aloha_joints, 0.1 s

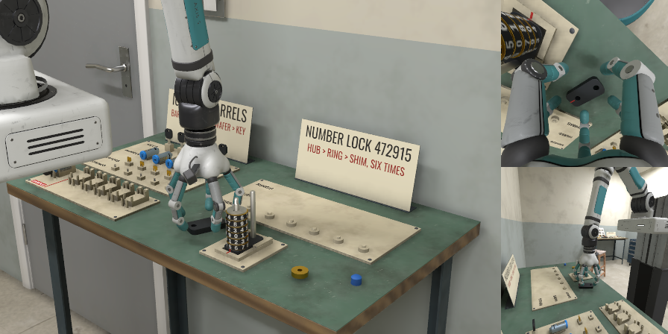R joints -18 50 118 -1 12 -61, 461 132 31, 0 0 -100, 18 98 0, 87, tips 0 -52 147, 49 -16 147, 30 41 147, -31 42 147, -49 -16 146. Torso joints 869. Base. Camera -225 -894 593, 58 74 -35, 78 -62 -1
[-0.318, 0.866, 2.057, -0.010, 0.217, -1.064, 0.55, 0.000, -0.052, 0.147, 0.049, -0.016, 0.147, 0.030, 0.041, 0.147, -0.031, 0.042, 0.147, -0.049, -0.016, 0.146, 0.869, 0.000, 0.000, 0.000]

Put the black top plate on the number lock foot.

[-0.324, 0.872, 2.044, -0.010, 0.223, -1.059, 0.55, 0.000, -0.051, 0.147, 0.049, -0.016, 0.146, 0.030, 0.042, 0.147, -0.031, 0.042, 0.146, -0.049, -0.016, 0.146, 0.869, 0.000, 0.000, 0.000]
